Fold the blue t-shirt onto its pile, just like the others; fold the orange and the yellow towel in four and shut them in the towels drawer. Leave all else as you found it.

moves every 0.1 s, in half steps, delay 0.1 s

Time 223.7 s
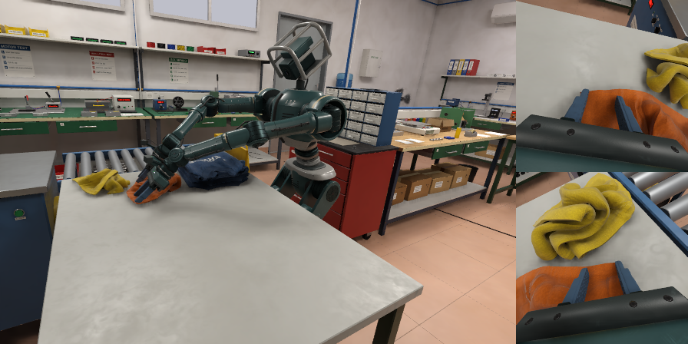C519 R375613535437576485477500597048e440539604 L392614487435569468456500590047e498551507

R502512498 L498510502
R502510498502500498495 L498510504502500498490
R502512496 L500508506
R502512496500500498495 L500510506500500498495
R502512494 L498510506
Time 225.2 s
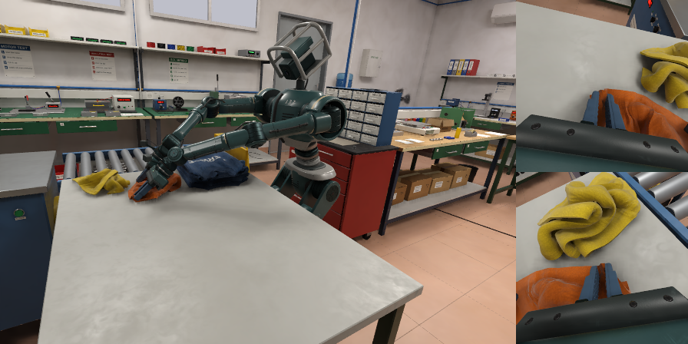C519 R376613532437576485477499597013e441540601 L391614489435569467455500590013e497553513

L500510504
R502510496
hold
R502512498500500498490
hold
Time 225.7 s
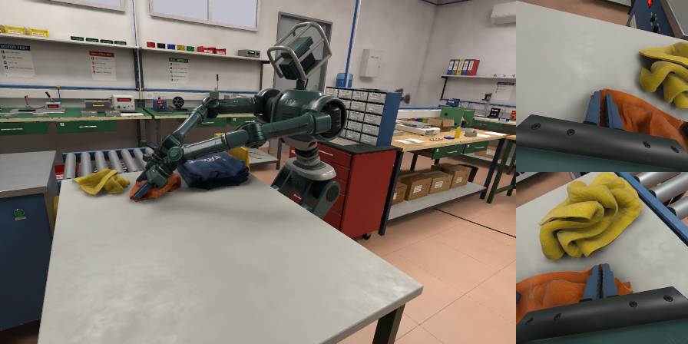C519 R376613532437576486477499597005e442541600 L390614490435569468455500589008e497554514

hold
hold
hold
R502498498500496500500 L506496502
R502480498498494502500 L512478503500500500500
R502456496498490504500 L522454497500498502500e514438431
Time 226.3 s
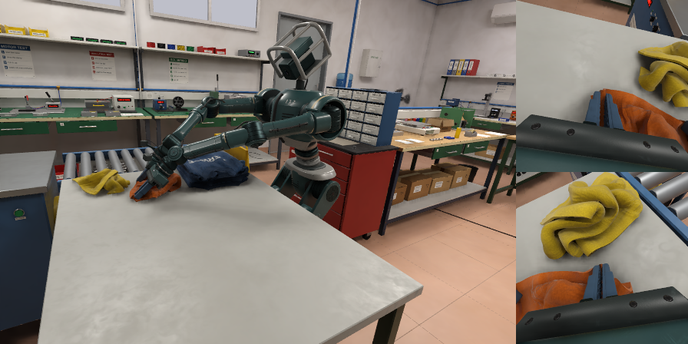C519 R377613531437576484475500597004e441540601 L391613490435569468455500589008e497552512

R506438496496486506500 L528436498500496502500
R510432495496486508500 L530430496498496504500
R512434495495488510500 L530434498496498506500
R514432493497490510500 L528432498498498508500
R518432493498490508500 L530432496498498506500
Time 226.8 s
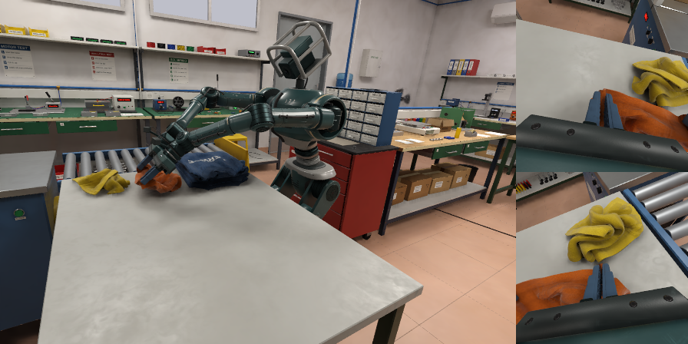C519 R379596530434570475465501594004e439529608 L398596490433565464453500588008e502534496

R521432491496490508500 L530432496496496506500e523442475
R520432493496488508500e503456524 L528434498496496508500e525444479
R520432493496488508500 L528434498496498508500e527450480
R521430491498490508500 L528432494496498506500e529452480
R521432491498492508500 L526432493496498506500e529456482
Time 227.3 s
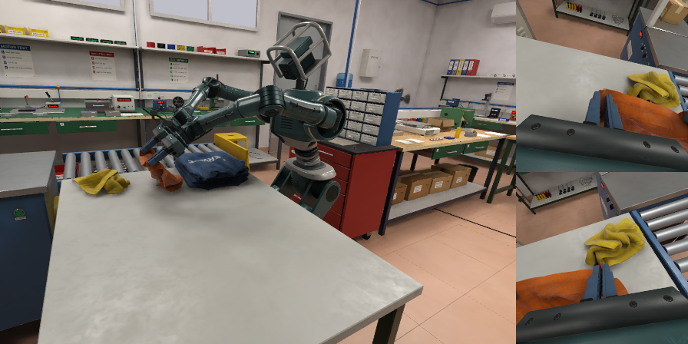C519 R384579529431565467457501590004e439518615 L405580489430560461451500587008e509519488

R519430491496494508500 L524432493498498506500e531458484
R518432493496496508500 L524432493498498506500e531460486
R520432493496496506500 L524430493496500506500e533460486
R521430491496496506500 L524432493496500506500e533462488
R521430491498496506500 L524432493496500506500e535462490
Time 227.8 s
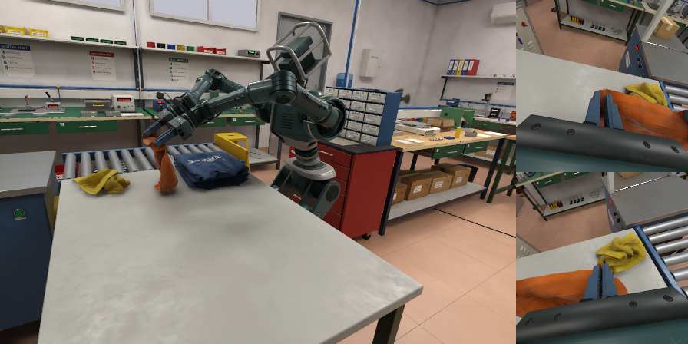C519 R390559526429558461453501588004e441508619 L413559487427554458450500586008e518507483

R519430491498498508500 L525430491496500506500
R521430491496498508500 L523430491496500506500
R521430491496498506500 L523432491498500508500
R521430491498496506500 L523430491498500508500
R521430491498496506500e518468503 L521430491496500506500e534468498
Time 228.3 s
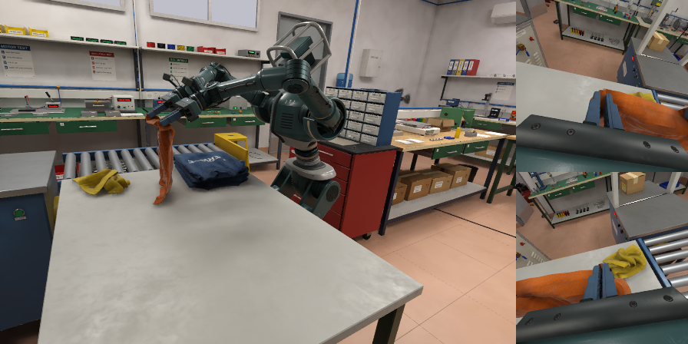C519 R396540524426553458451501587004e445500621 L420540485424547456450499586008e527499480

R521432491496496508500 L519432491496500506500e532468502
R516442493496498506500 L516444493
R512460495498498504500 L512460495498500504500
R506480496 L504480496
R502494500 L500494498
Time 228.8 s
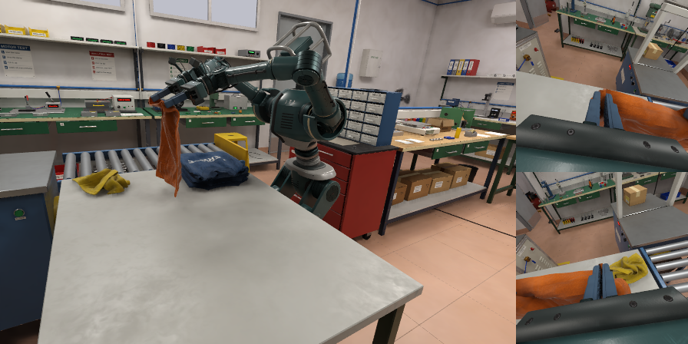C519 R400526522424548455449501586004e449494621 L424526483422543455450500586008e535492480

hold
hold
hold
hold
hold
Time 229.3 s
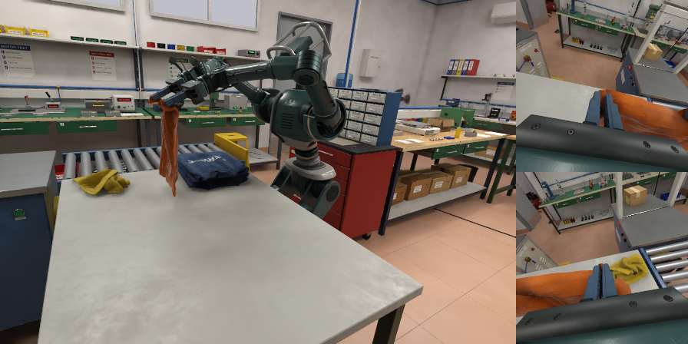C519 R400525522424548455449500586004e449493622 L424525483422543455450500586008e535492479

hold
hold
hold
hold
hold
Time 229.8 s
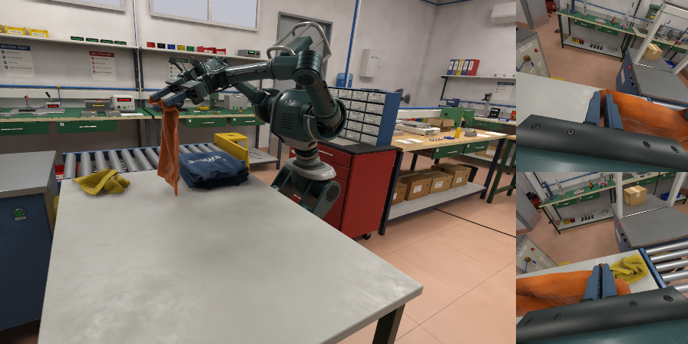C519 R400525522424548455449500586004e449494622 L424526483422543455450500586008e535492479

hold
hold
hold
hold
hold
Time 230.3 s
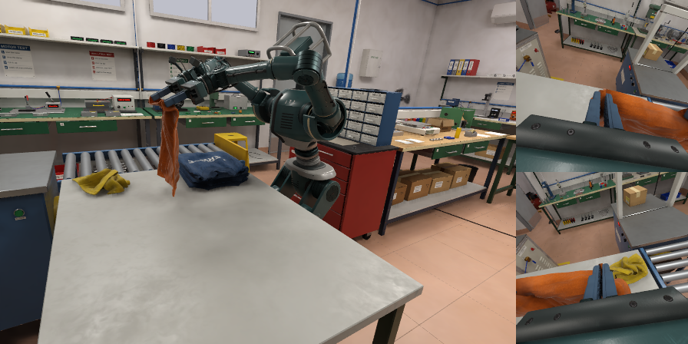C519 R400525522424548455449500586004e449494622 L424526483422543455450500586008e535492479

hold
hold
hold
hold
hold
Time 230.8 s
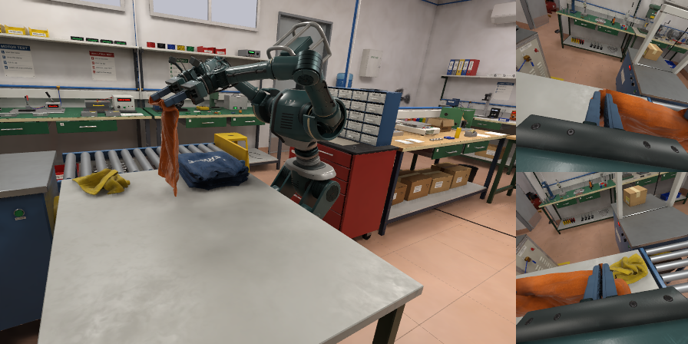C519 R400525522424548455449500586004e449494622 L424526483422543455450500586008e535492479

hold
hold
hold
hold
hold
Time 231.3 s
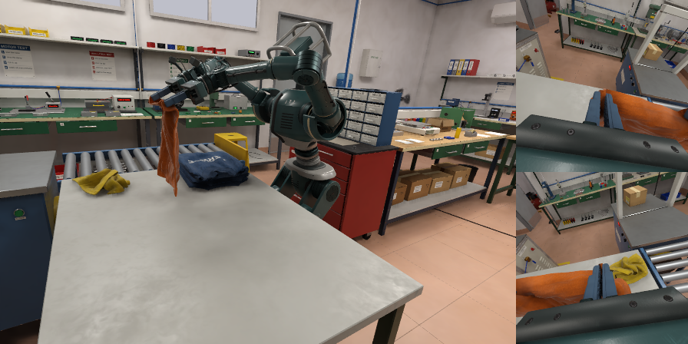C519 R400525522424548455449500586004e449494622 L424526483422543455450500586008e535492479

hold
hold
hold
hold
hold
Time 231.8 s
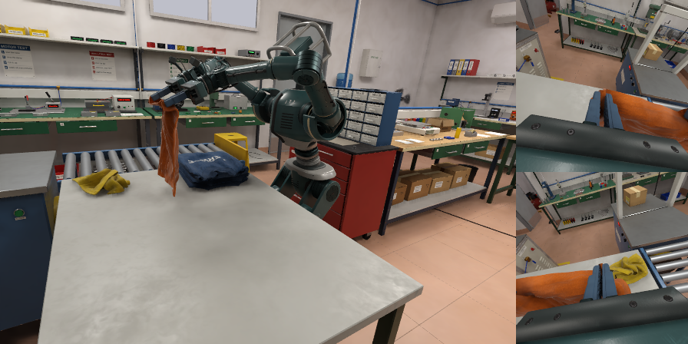C519 R400525522424548455449500586004e449494622 L424526483422543455450500586008e535492479

hold
hold
hold
hold
hold
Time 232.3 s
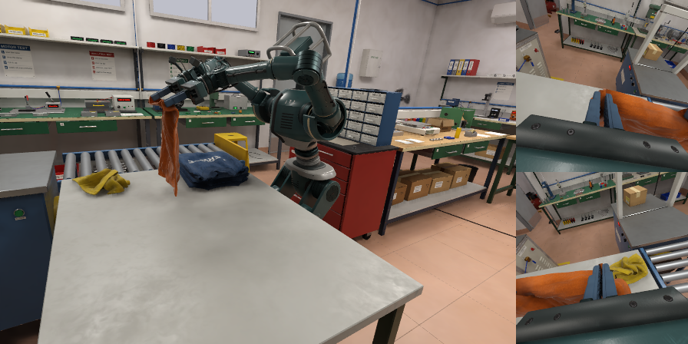C519 R400525522424548455449500586004e449494622 L424526483422543455450500586008e535492479

hold
hold
hold
hold
hold
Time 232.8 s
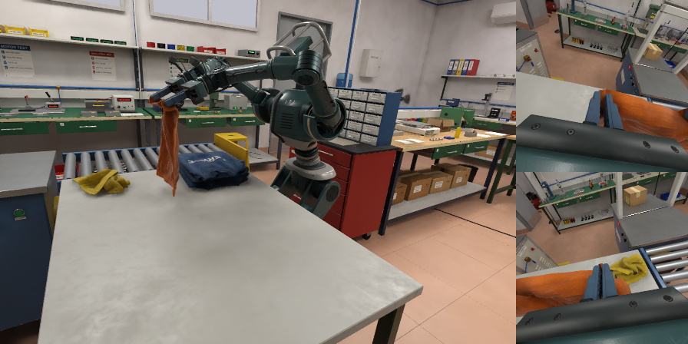C519 R400525522424548455449500586004e449494622 L424526483422543455450500586008e535492479

hold
B499502500
B499505500
B498509500
B498511500
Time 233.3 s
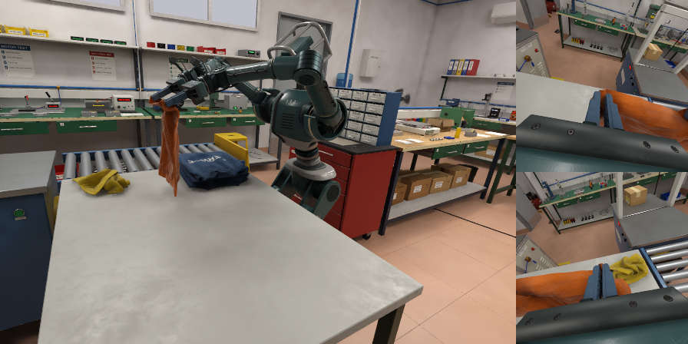C519 R401525522424548455449501586004e449494621 L425525482422543455450500586008e536492479

B497514500
B497516500
B496519500
B496521500
B495523500
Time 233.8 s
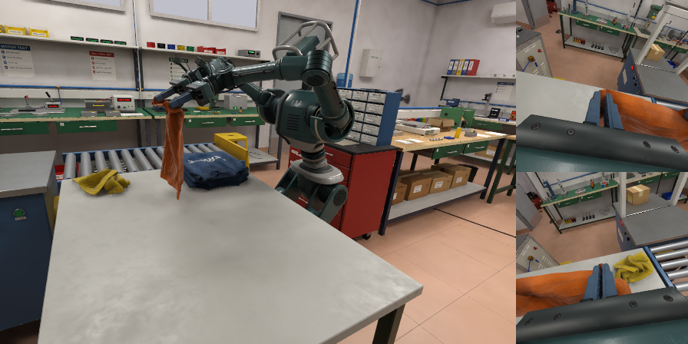C519 R407525515424548455449500586004e455494615 L431526476422543455450500586008e541492473

B495526500
B495528500
B494530500
B493531500
B493533500
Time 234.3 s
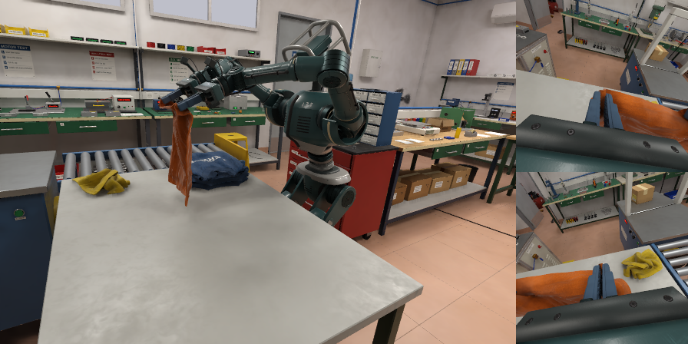C519 R417525504424548455449500586004e464494604 L441526464422543455450500586008e551492462

B493535500
B493536500
B493537500
B493538500
B492539500
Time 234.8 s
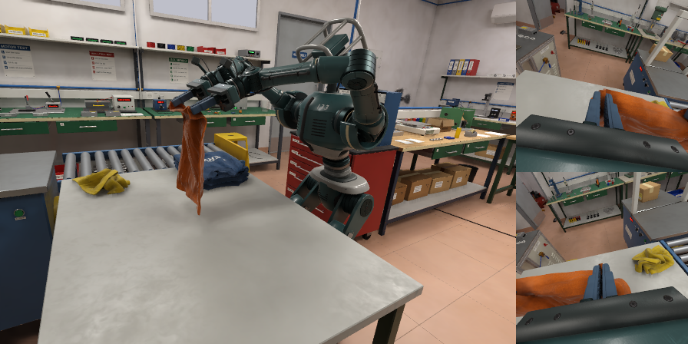C519 R429525491424548455449500586004e477494590 L452526451422543455450500586008e564492448

B492540500
B492540500
B492540500
L500500500 B492540500
B492540500
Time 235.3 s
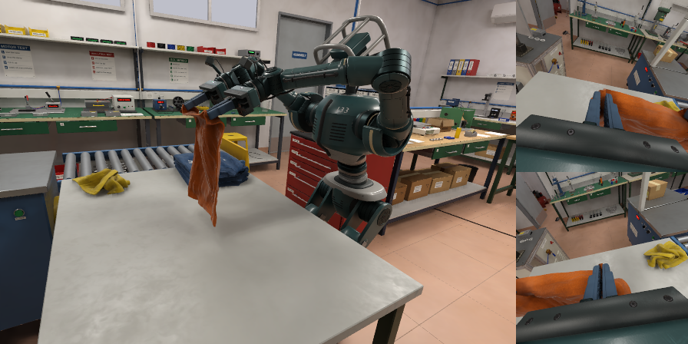C519 R445525473424548455449500586004e492494573 L468526433422543455450500586008e578492431

B492540500
B492539500
B492538500
B493537500
B493537500
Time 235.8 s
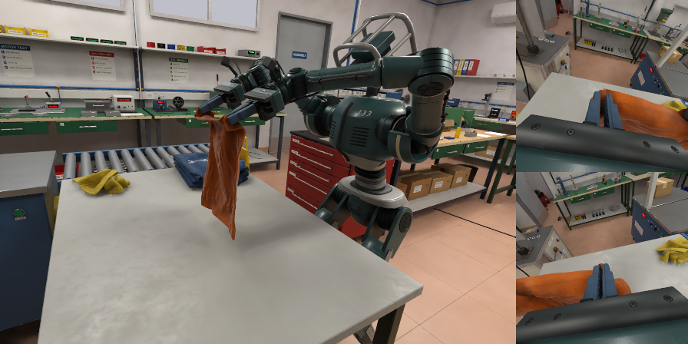C519 R458525458424548455449500586004e506494557 L481526419422543455450500586008e593492415

B493536500
B493534500
B494532500
B494530500
B494528500
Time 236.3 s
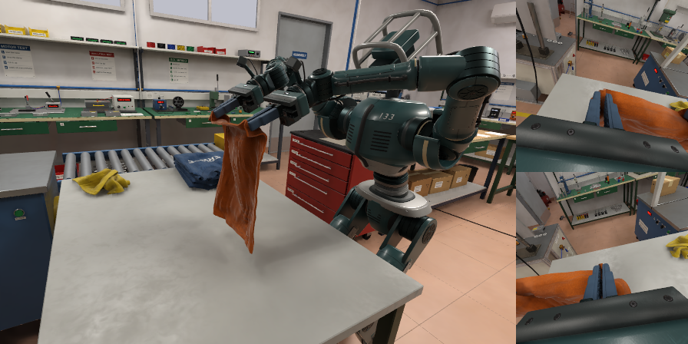C519 R471525444424548455449500586004e519494543 L494525404422543455450500586008e605492401

B495526500
B495524500
B496522500
B496519500
B497517500
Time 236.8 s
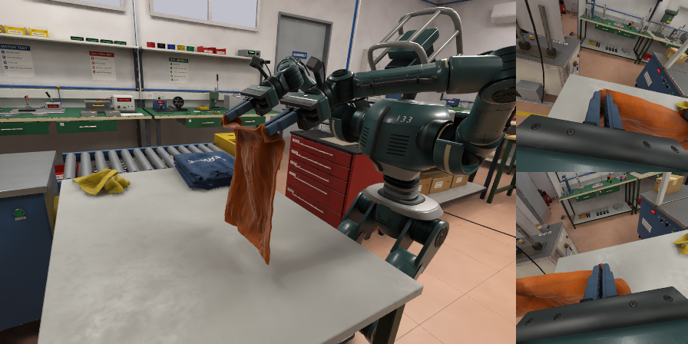C519 R481525432424548455449500586004e528494532 L504525393422543455450500586008e615492390

B497514500
B498512500
B498509500
B499506500
B499503500
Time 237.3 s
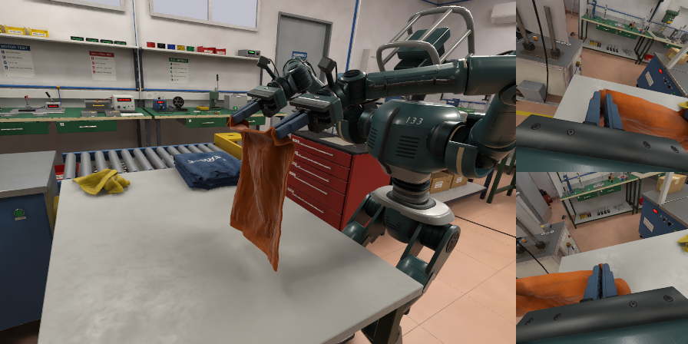C519 R485525427424548455449500586004e533494527 L509526388422543455450499586008e620492384

hold
hold
hold
hold
hold
hold
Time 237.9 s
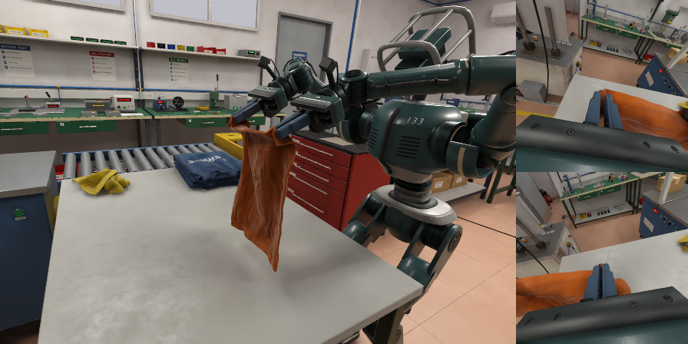C519 R485525427424548455449500586004e534494526 L509526388422543455450500586008e620492384

hold
hold
hold
hold
hold
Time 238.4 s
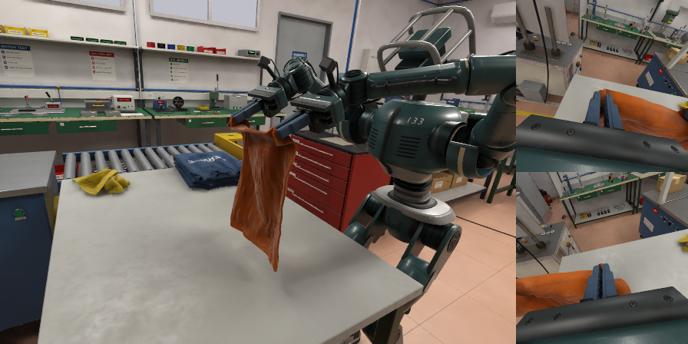C519 R485525427424548455449500586004e534494526 L509526388422543455450500586008e620492384

R484500493 L484500491
R467500484 L467500482
R449502477 L452502471
R441504473 L444504467
R443502473500500502500 L444504469
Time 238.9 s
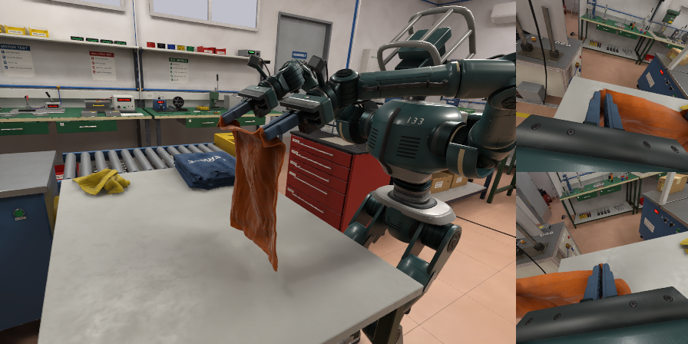C519 R479525424425548455449500586004e533496523 L503526384422543455450500586008e616494385

R449504475 L449506473
R457512480 L459512476498500502500e467516516
R465522482500498502500 L467522480
R479536489 L479536487
R494548498 L494548496
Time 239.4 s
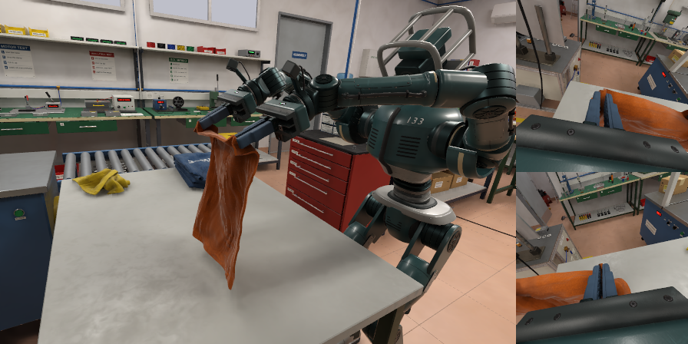C519 R465529417424547455449500586004e531503514 L489530377422542454450500586008e607500389

R517548511e493502514 L520546509
R539540524 L539540522
R552532531 L552532529
R552534533 L554534529
R548536529 L551536527e523494485
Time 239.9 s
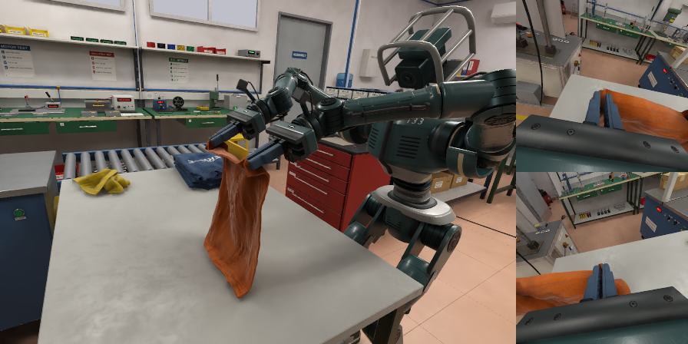C519 R473540422424547455449500586004e529503518 L497541381421542454450500586008e609502385

R547536527502500498500 L547536527502500498500
R545534527e499494520 L545534527502500496500
R545534527502500498500e499494518 L545536525
R545536527e497500518 L545536527
R544536529500500496500e497502516 L547536527500498498500
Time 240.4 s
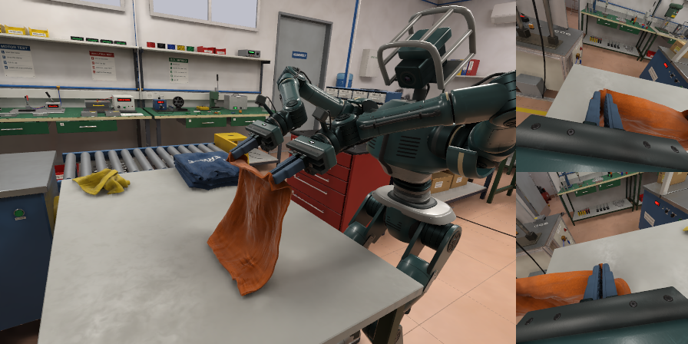C519 R486550429424548456449500586004e529502525 L510551388422543455450500586008e615502381

R544534529 L547534527502500496500
R547532527502498498500 L545534527502500496500
R547534527 L545534527e506504494
R547532527502500498500 L547532527500500498500e504500498
R546532529502500496500 L547528527502500496500
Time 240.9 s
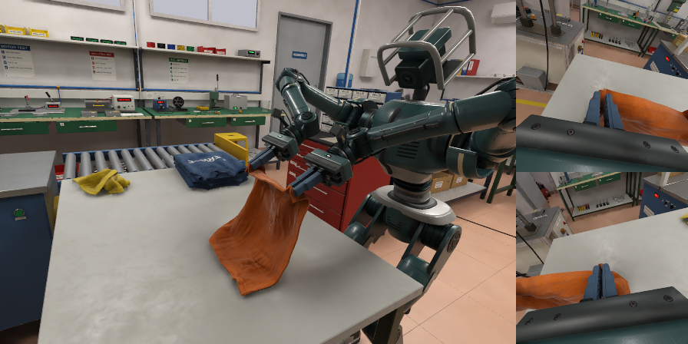C519 R498559437425550456449500586004e527504529 L522560396423545455450500586008e617503378

R546530529502500496500 L549530527
R546530529502500496500e500502502 L547532527502500496500
R549530527502500496500e500500498 L547530527502500496500
R549528527504500496500e498502498 L549528527502498496500
R548528529e498506496 L548528529502498496500
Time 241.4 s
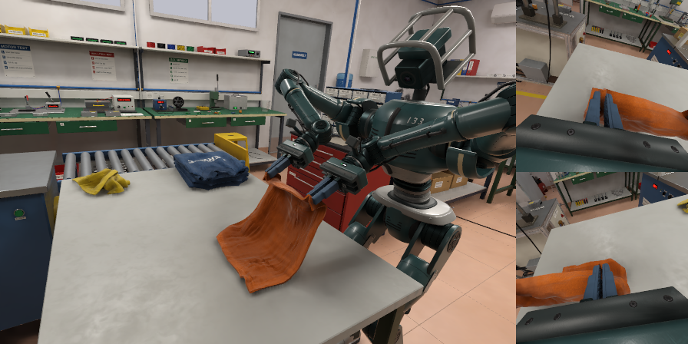C519 R510566443427552457449501586004e527505531 L534567402424548456450500586008e618505377

R548528529502498498500e498506496 L548528529500500496500
R548526529502498496500e498506494 L549526527500500496500
R539520524 L539522522
R527516518 L527516518502500498500
R514508509 L514508509
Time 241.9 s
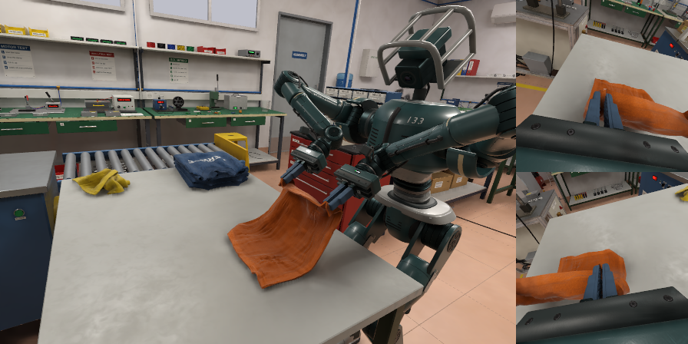C519 R523573451428555457449500586004e526506529 L547574410426551456449500586008e616507377

R504502502
hold
hold
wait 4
R496508504502500496500 L494510504500500498500
R490516507504498494500 L484518505502498496500
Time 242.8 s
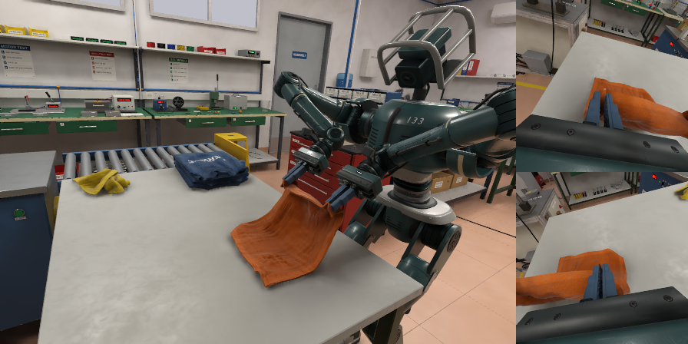C519 R524574452428555458449500586004e526507529 L548575411426551457449500586008e616508377

R481524509504498492500 L472526504502496492500e473510514
R476528507504496492500 L464528502504496492500e473508516
R468526500506496492500 L460526496504498492500
R462520492504496494500e499502510 L457520488502498494500
R457516484504496494500e500502506 L453516481502498494500
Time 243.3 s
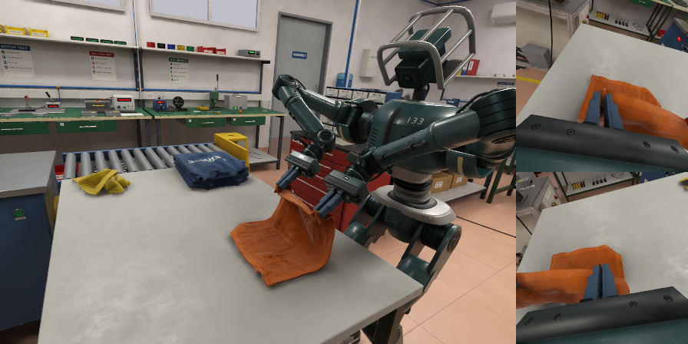C519 R518580453433562459447500585004e525510534 L540581411430557457447500585008e610510380

R451514479504496494500e498506504 L451514477504496494500
R451516479504498492500 L451514477504496496500
R453518481504496494500 L455518479502498496500
R457522482504496494500 L457522480502498496500
R459528484504498494500 L459526482502498494500e484518507
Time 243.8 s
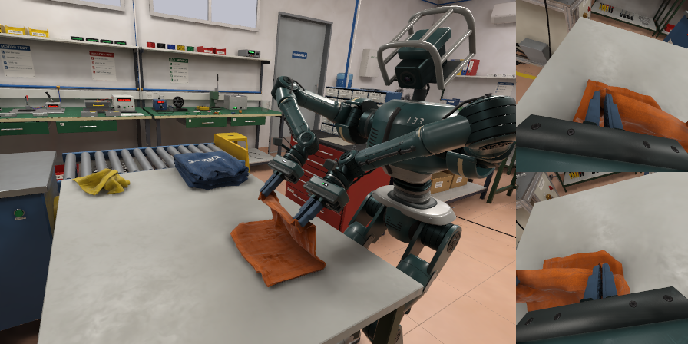C519 R506584448438567459445500584004e524512534 L527585406434561456445500584008e606514381

R463532484504498494500e493526488 L461530482502498494500e481516511
R465536484504498494500e491538489 L463536482502498496500e481520511
R467540484504498494500 L467538482504500496500e481528509
R469542486504498494500 L469540484504500496500e481526511
R473542488504498496500 L471540484502498496500e481530511
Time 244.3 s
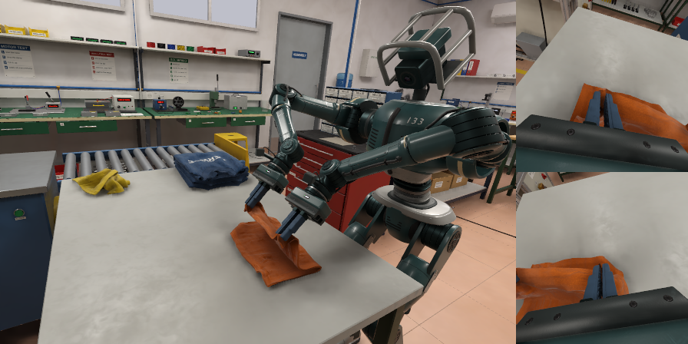C519 R495593443442572461444500583004e522519531 L517594401438566458444500583008e601520384

R474544491504498496500 L473544486502498496500e481534511
R476546491502500496500 L477546489502500496500e483532511
R480546491502500496500 L479546489
R484540495 L484538491500500498500
R490528497502498498500 L490528495502500498500
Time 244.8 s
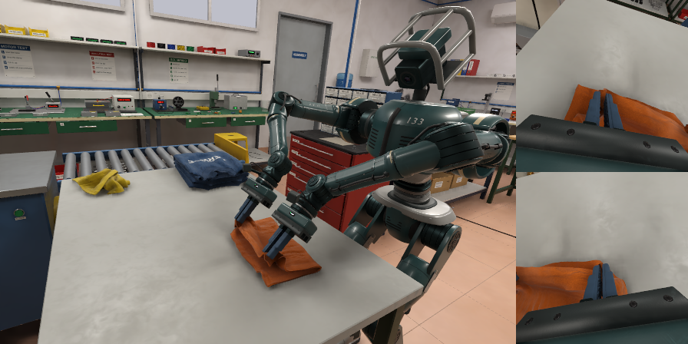C519 R489605440446575463444500583004e521526525 L510606398440569459443500582008e596528387

R496516500 L496516498
hold
hold
hold
R498504500 L498502498
R494506498 L496506496
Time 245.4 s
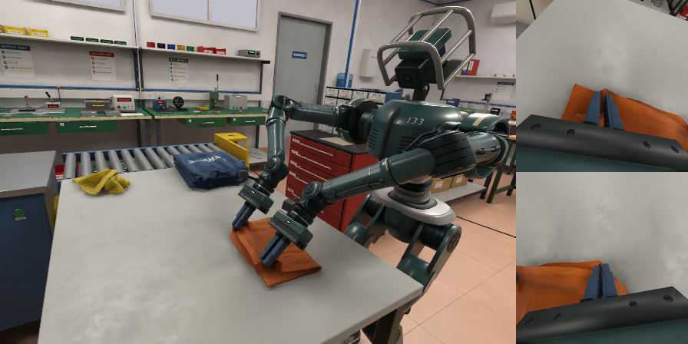C519 R487609440446576463443500582004e521529524 L508610397441570460444500583008e595531388

R492510496 L494510496
R490512493e498520494 L492512496
R492510496500500502500e498522498 L494510496498500500500
R492508498e498522500 L496506498
L498504500
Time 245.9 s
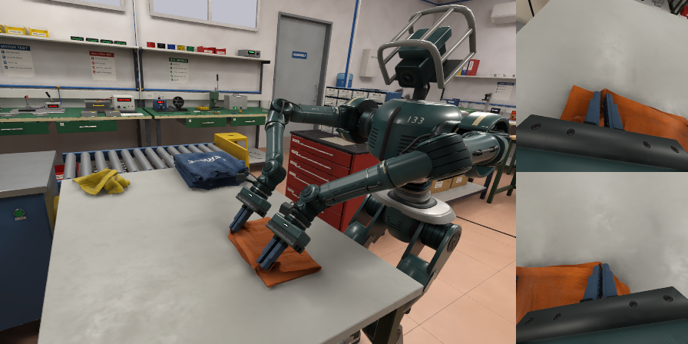C519 R485611438446575463444500583004e521532523 L507612396441569459444500583008e594533389

R498502500
L500502500
hold
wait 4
R500504500502500500500 L500502498
hold
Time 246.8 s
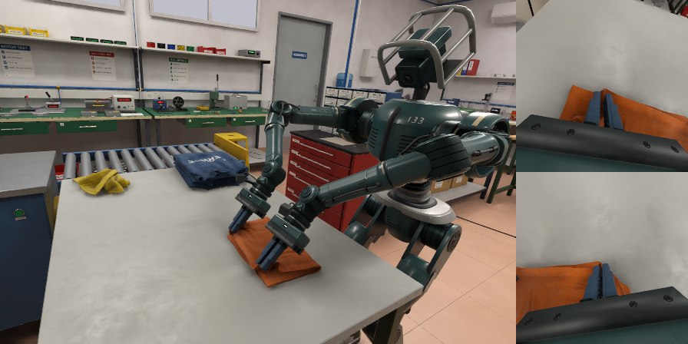C519 R485611438446575463444500583004e521533524 L506612396441569459444500583008e594533389

hold
L500502500
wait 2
L498502500
R500504500
hold
L500502498
